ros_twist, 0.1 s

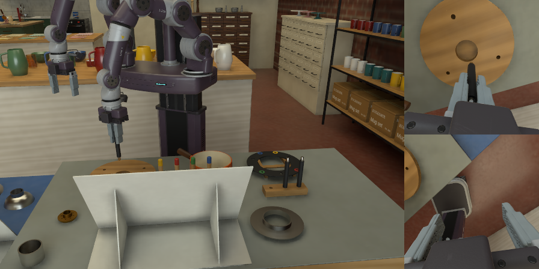R 318 -280 290, 0 1 -100, 0 -100 -1, 94. L 398 18 162, -1 2 -100, -4 -100 -2, 15. Base. Camera 1298 762 645, -84 -38 -38, -41 91 -1

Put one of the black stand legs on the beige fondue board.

right_twist: {linear: {x: 0.000, y: 0.000, z: 0.000}, angular: {x: 0.00, y: 0.00, z: 0.00}}
right_gripper: {position: 0.094}
left_twist: {linear: {x: 0.045, y: -0.214, z: -0.047}, angular: {x: 0.00, y: 0.00, z: 0.00}}
left_gripper: {position: 0.000}
cmd_vel: {linear: {x: 0.000, y: 0.000}, angular: {z: 0.00}}
